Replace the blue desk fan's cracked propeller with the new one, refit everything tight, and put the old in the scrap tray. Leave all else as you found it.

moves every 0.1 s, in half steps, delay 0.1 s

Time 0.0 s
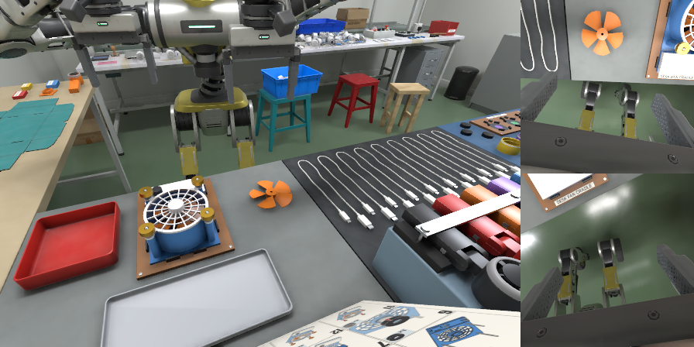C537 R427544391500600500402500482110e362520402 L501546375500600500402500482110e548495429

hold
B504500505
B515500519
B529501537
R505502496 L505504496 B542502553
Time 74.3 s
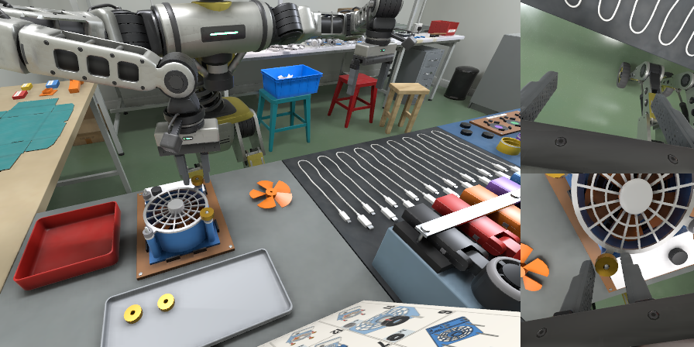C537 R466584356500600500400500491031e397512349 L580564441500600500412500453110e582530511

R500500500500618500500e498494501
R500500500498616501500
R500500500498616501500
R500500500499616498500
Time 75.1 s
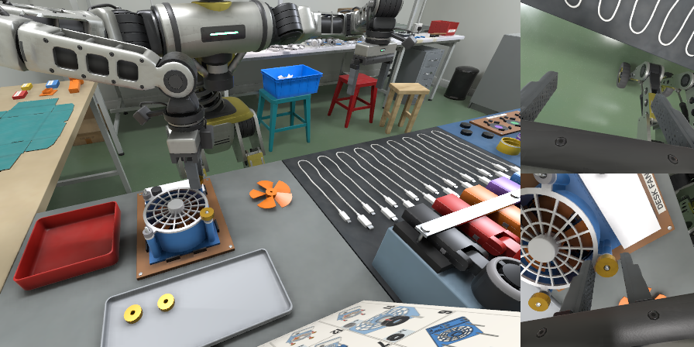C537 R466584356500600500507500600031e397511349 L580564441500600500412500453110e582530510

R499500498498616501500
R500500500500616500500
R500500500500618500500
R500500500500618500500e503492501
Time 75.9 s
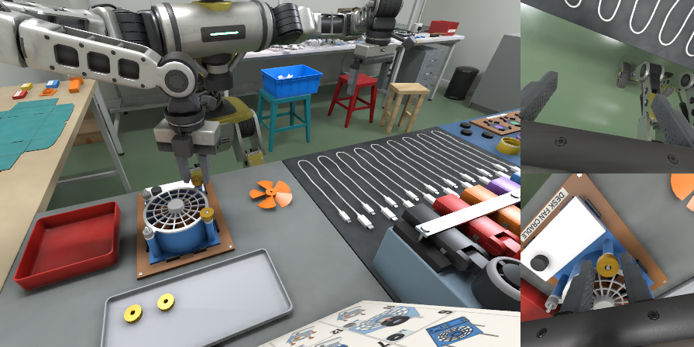C537 R466584356500600500598500478031e397509349 L580564441500600500412500453110e582530510

R500500500500610500500
R500500500500568500500
R500500500500526500500
hold
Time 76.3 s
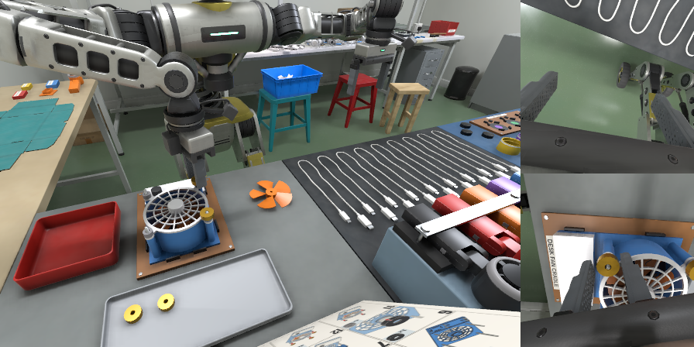C537 R466584356500600500559500419031e397509349 L580564441500600500412500453110e582530510

hold
R500500500500486500469
R500500500500470500500
R498500501500436500500
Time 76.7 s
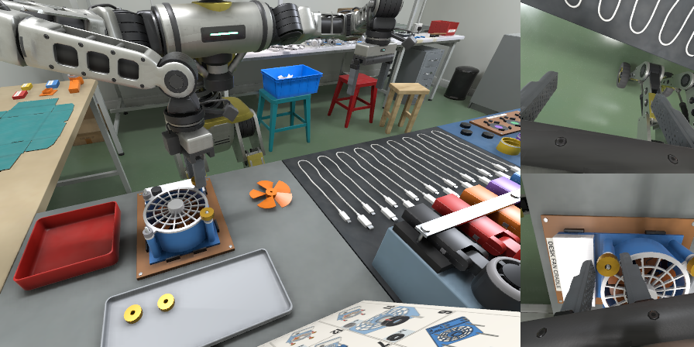C537 R467584356500600500560500420024e398509349 L580564441500600500412500453110e582530510

R498500501500402500500e500500500
R498500501500386500500
R498500501500382500500
R498500501500382500500e498502501
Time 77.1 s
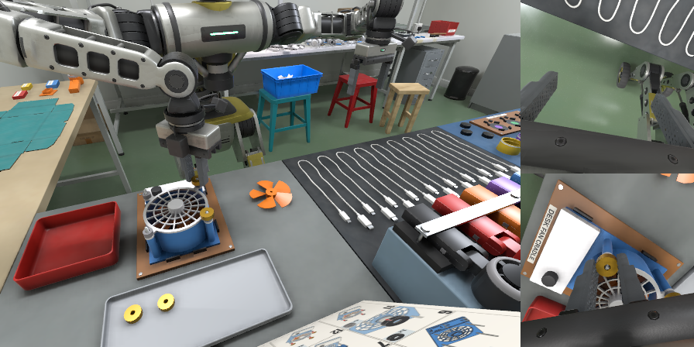C537 R467584356500600500595500470023e397509349 L580564441500600500412500453110e582530510

R498500501502384499500
R498500501503384501500
R498500501501384502500e502502499
R498500501500382500500
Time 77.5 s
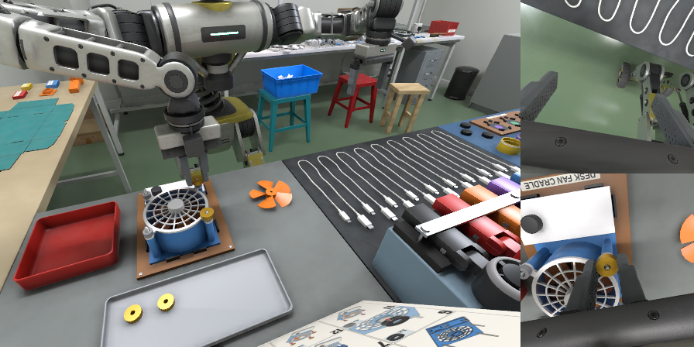C537 R467584356500600500579500562023e397510349 L580564441500600500412500453110e582530510

R498500501500382500500
R498500501500384500500e498500501
R498500501503384501500
R498500501501382502500
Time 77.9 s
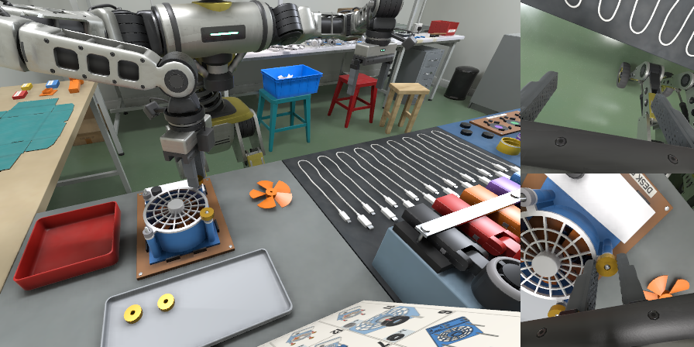C537 R467584356500600499515500599023e397511349 L580564441500600500412500453110e582530510

R498500501501382502500
R498500501503384501500e500498500
R498500501503384501500
R498500501501384502500
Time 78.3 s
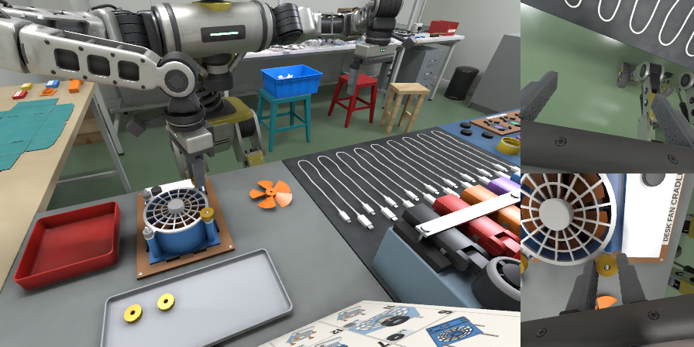C537 R467584356500600500435500576023e397511349 L580564441500600500412500453110e582530510

R498500501501382502500
R498500501501382502500e502500499
R498500501501384502500
R498500501501384502500
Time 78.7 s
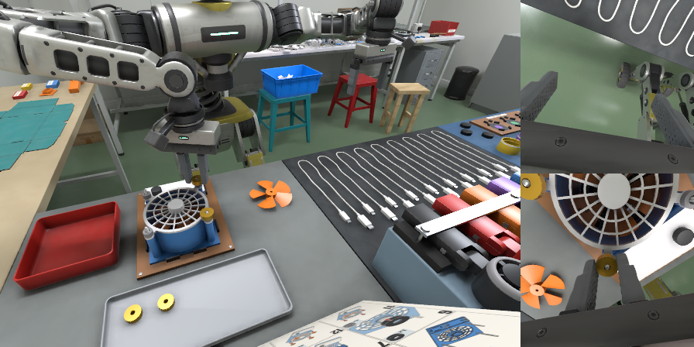C537 R467584356500600499400500500023e396512349 L580564441500600500412500453110e582530510

R498500501501382502500e500496500
R498500501501382502500
R498500501501392502500
R498500501501432502500
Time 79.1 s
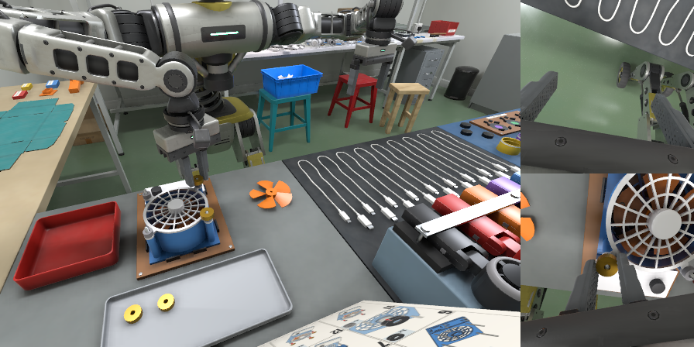C537 R467584356501600500435500424023e396512349 L580565441500600500412500453110e582530511

R498500501501474502500
hold
hold
R498500501500512500514
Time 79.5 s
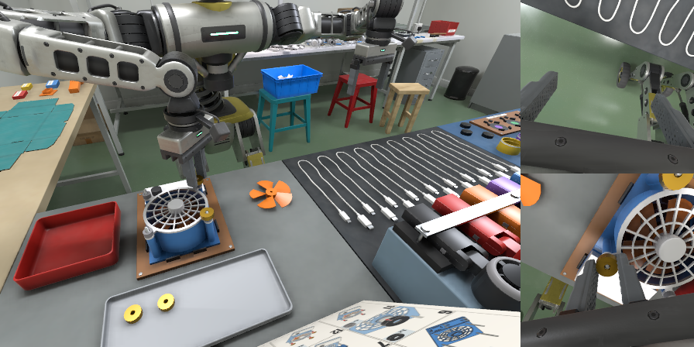C537 R467584356500600500461500408023e396513349 L580564441500600500412500453110e582530510

R498500501500530500507
R500500500500564500500
R502500499501598502500e506492499
R502500499500614500500
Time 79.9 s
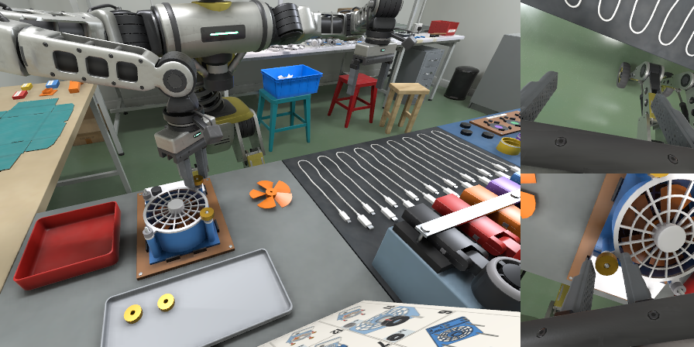C537 R466584356500600500440500420030e396513349 L580564441500600500412500453110e582530510

R500498500498616501500
R500500500500616500500
R500500500500616500500e503494501
R500500500500618500500
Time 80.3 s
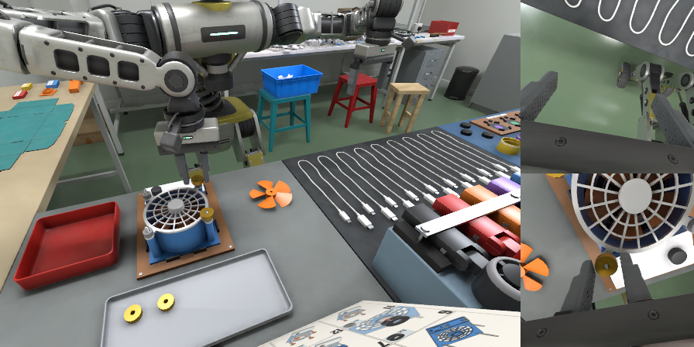C537 R466584356500600500400500491030e397513349 L580564441500600500412500453110e582530510

R501498502498618501500
R500500500498616501500
R500500500500616500500e498492501
R500500500499618498500
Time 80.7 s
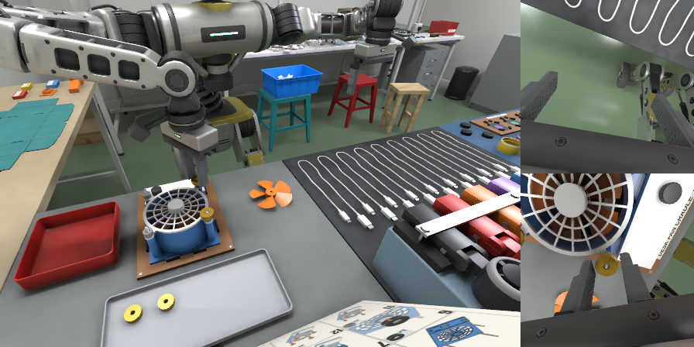C537 R467583356499600500429500570030e397512349 L580564441500600500412500453110e582530510

R500500500498618501500
R500500500500616500500
R500500500500616500500e503494501
R500500500500616500500
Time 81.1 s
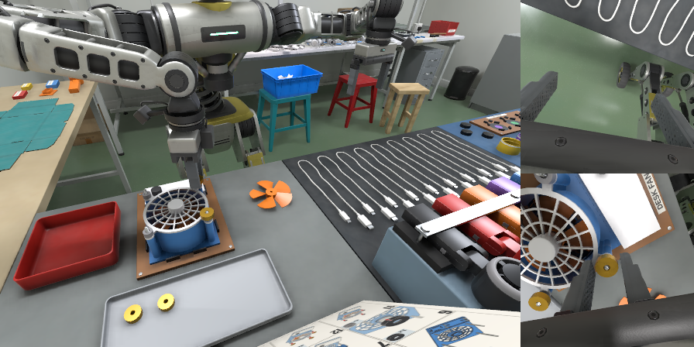C537 R466583356500600500507500600030e397511349 L580564441500600500412500453110e582530510

R500500500498616501500
R500500500498618501500
R500500500498618501500e504494500
R500500500500616500500
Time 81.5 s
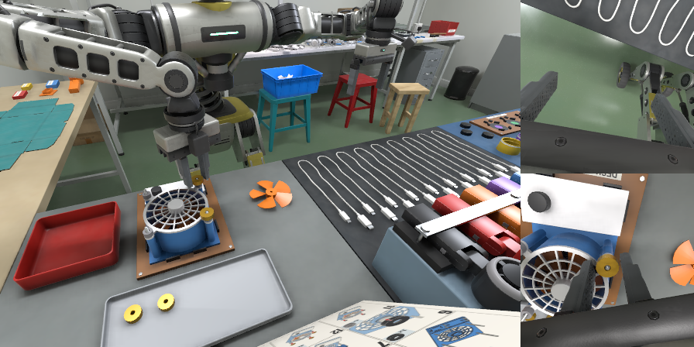C537 R466583356500600500586500551030e397510349 L580564441500600500412500453110e582530510

R500500500500616500500
R500500500500616500500e503494501
R500500500498616501500
R500500500498618501500
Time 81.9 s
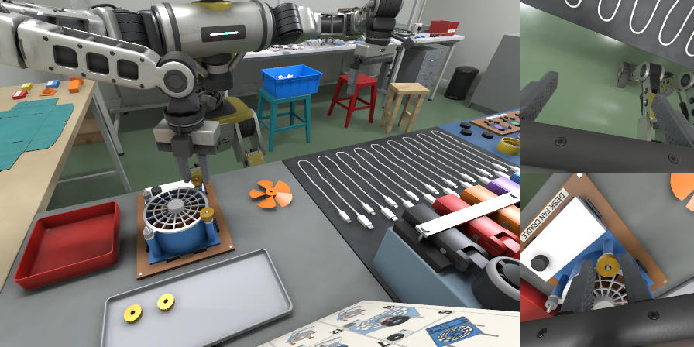C537 R466584356500600500598500479030e397509349 L580564441500600500412500453110e582530510

R500500500500610500500
R500500500500570500500
hold
hold
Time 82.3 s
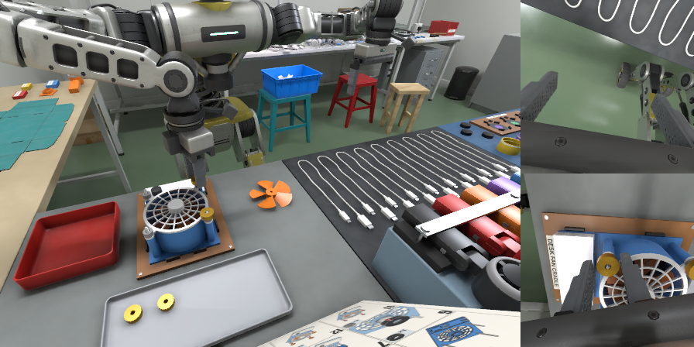C537 R466583356500600500559500419030e397509349 L580564441500600500412500453110e582530510

hold
R500500500500488500469e503494501
R500500500500470500500
R500500500500436500500
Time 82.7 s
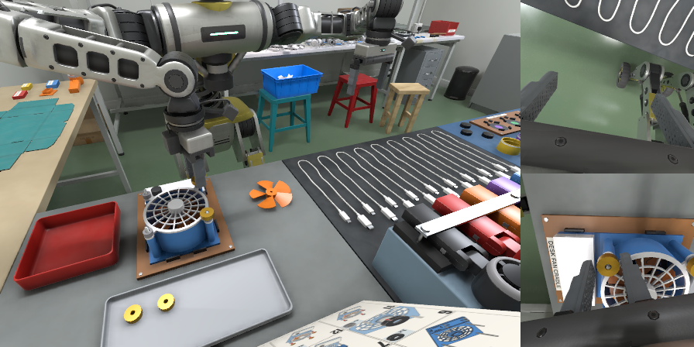C537 R466584356500600500560500420026e398509349 L580564441500600500412500453110e582530511

R498500501500402500500
R498500501500386500500e498498501
R499500503502384499500
R499500503502382499500
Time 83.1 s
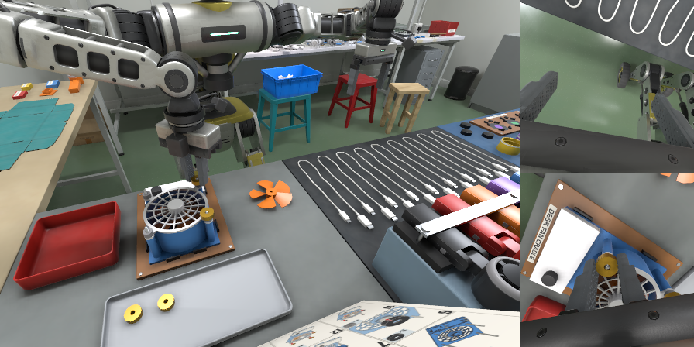C537 R467584356500600500595500470023e397509349 L580564441500600500412500453110e582530510

R499500503500382500500
R498500501500382500500e500502500
R498500501503384501500
R498500501503384501500
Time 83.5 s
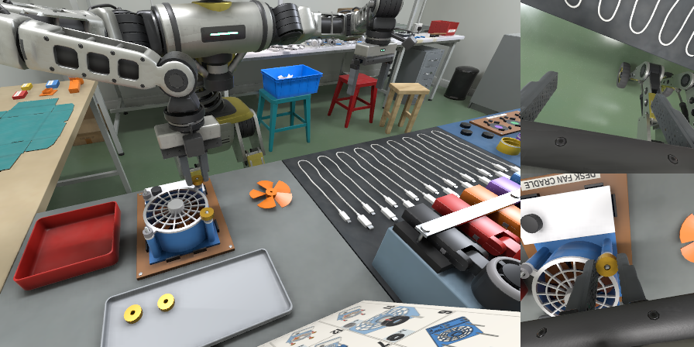C537 R467583356500600499585500553023e397510349 L580564441500600500412500453110e582530510

R498500501501382502500
R498500501500382500500e498500501
R498500501500384500500
R498500501501384502500
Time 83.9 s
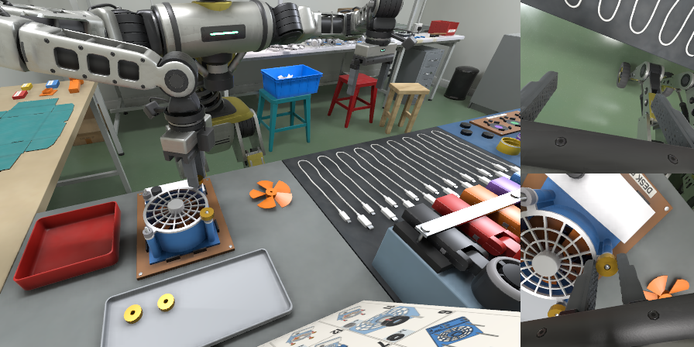C537 R467583356500600500515500599023e397511349 L580565441500600500412500453110e582530511

R498500501501382502500e502502499
R498500501503382501500
R498500501503384501500
R498500501503384501500e500500500
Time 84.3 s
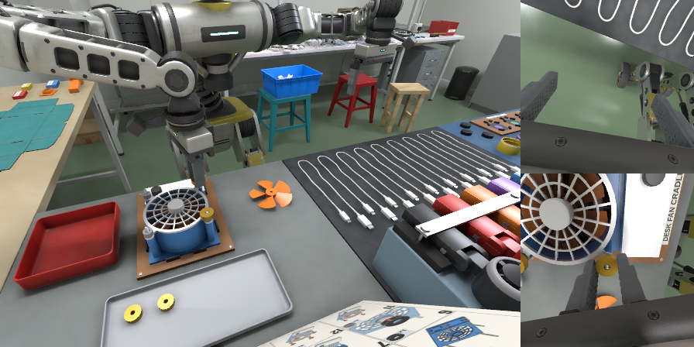C537 R467583356500600499434500576023e397512349 L580564441500600500412500453110e582530510

R498500501501382502500
R498500501501382502500
R498500501501384502500e502500499
R498500501501384502500
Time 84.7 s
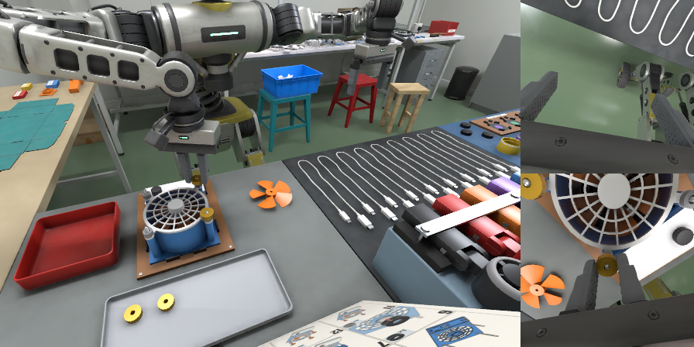C537 R467583356500600500401500489023e396512349 L580564441500600500412500453110e582530510

R498500501501382502500
R498500501501382502500e500498500
R498500501501392502500
R498500501501432502500
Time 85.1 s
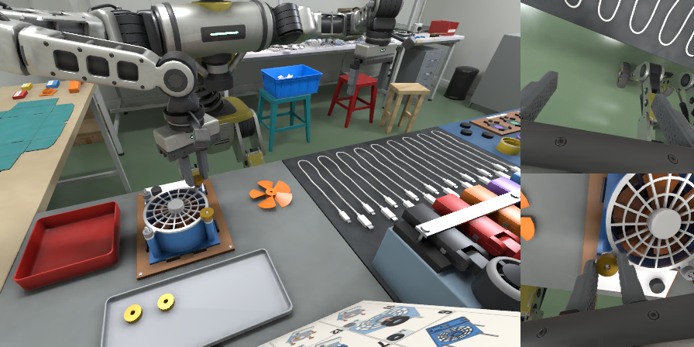C537 R467583356500600500435500424023e396512349 L580565441500600500412500453110e582530510

R498500501501474502500
hold
hold
R498500501500512500514
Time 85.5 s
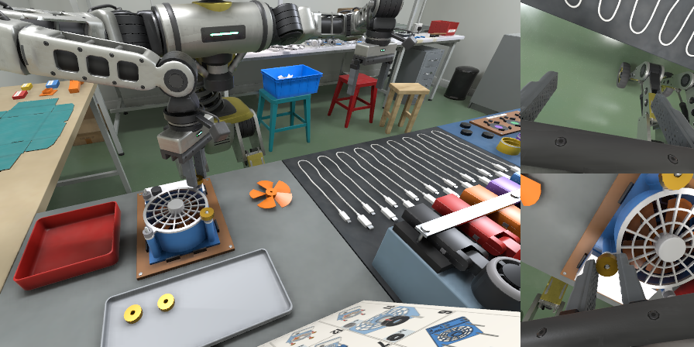C537 R467583356500600500461500408023e396513349 L580564441500600500412500453110e582530510

R498500501500530500507
R500500500500566500500
R502500499500598500500e504494500
R502500499500612500500
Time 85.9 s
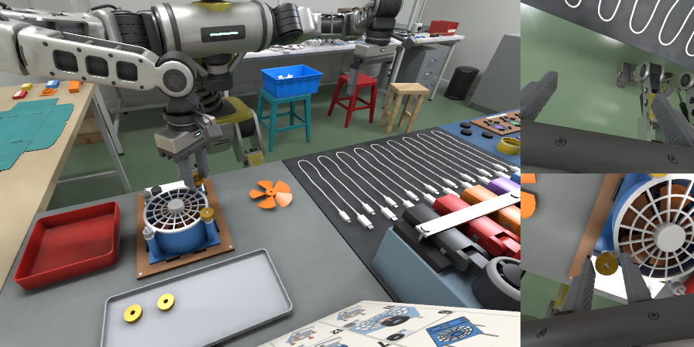C537 R466583356500600500433500426030e396512349 L580564441500600500412500453110e582530510

R500498500500616500500
R500500500500618500500
R500500500500618500500e504496500
R500500500498616501500
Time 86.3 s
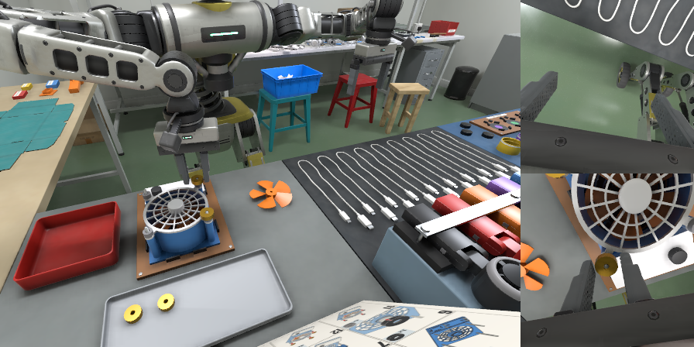C537 R466583356500600500400500492030e396513349 L580564441500600500412500453110e582530510

R500498500498616501500
R500500500500616500500e503494501
R500500500500616500500
R500500500500618500500
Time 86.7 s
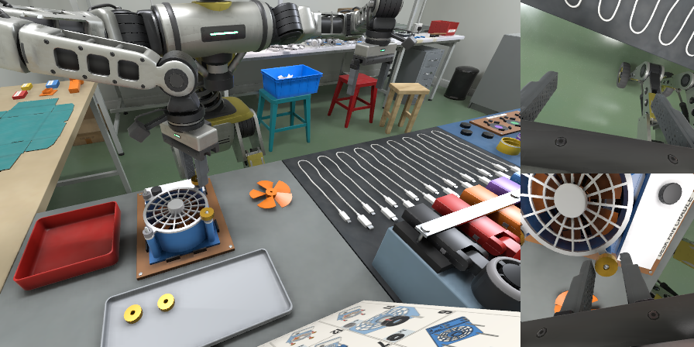C537 R466583356500600500429500570030e397511349 L580565441500600500412500453110e582530511

R501500502500618500500
R500500500498616501500e500494500
R500500500498616501500
R500500500499616498500
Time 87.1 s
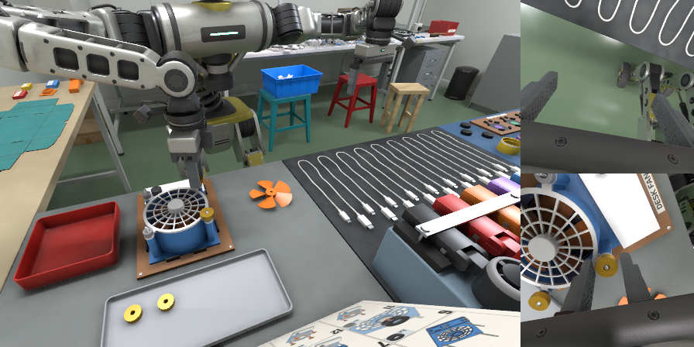C537 R466583356500600500507500600030e397511349 L580564441500600500412500453110e582530510

R500500500499618498500e501494502
R500500500500618500500
R500500500498616501500
R500500500498616501500
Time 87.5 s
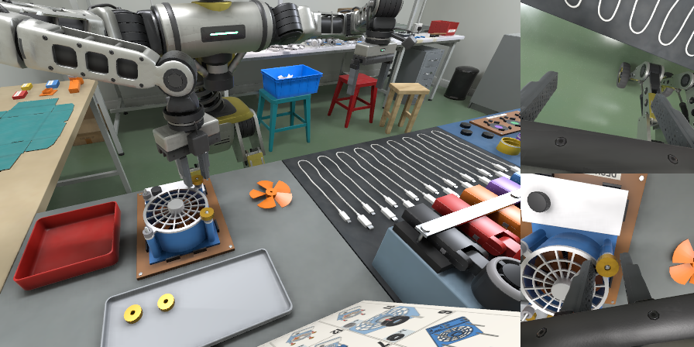C537 R466583356500600500580500560030e397510349 L580564441500600500412500453110e582530510

R500500500500616500500e503494501
R500500500500618500500
R500500500500618500500
R500500500500616500500e503494501
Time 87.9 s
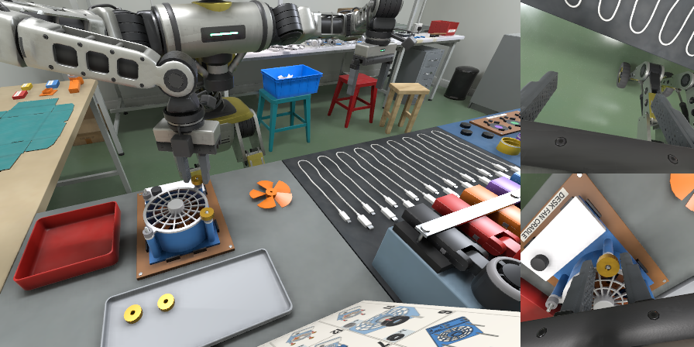C537 R466583356500600500598500478030e397509349 L580565441500600500412500453110e582530510

R500500500500608500500
R500500500500568500500
R500500500500526500500
hold
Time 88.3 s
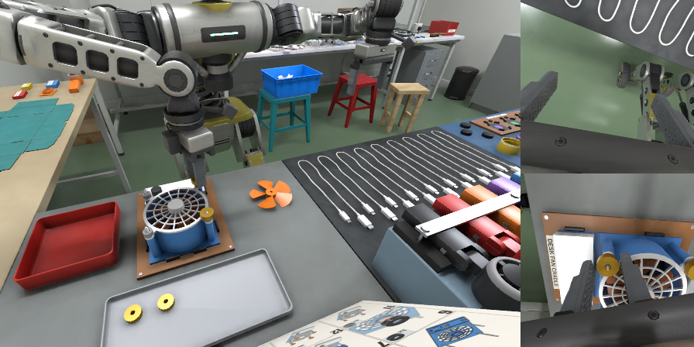C537 R466583356500600500558500419030e397509349 L580564441500600500412500453110e582530510

hold
R500500500500488500469
R500500500500470500500
R500500500500436500500
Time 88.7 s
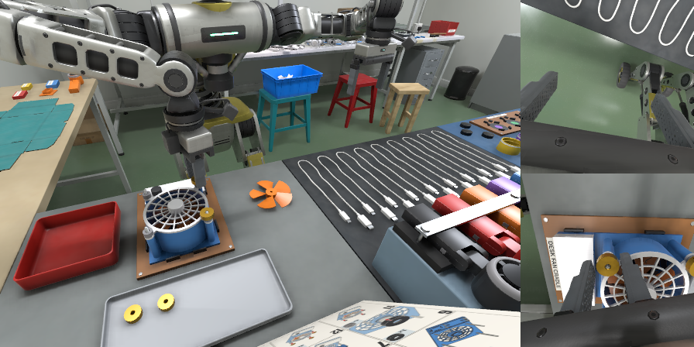C537 R466583356500600500560500420029e397509349 L580564441500600500412500453110e582530510

R499500503500402500500e500500500
R499500503500386500500
R499500503501384502500
R498500501501384502500e502502499
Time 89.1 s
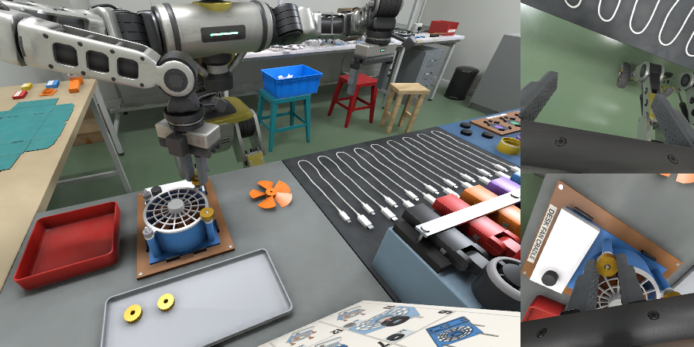C537 R467583356500600500595500470022e397509349 L580564441500600500412500453110e582530510

R498500501503382501500
R498500501501382502500
R499500503500384500500e500502500
R499500503500384500500
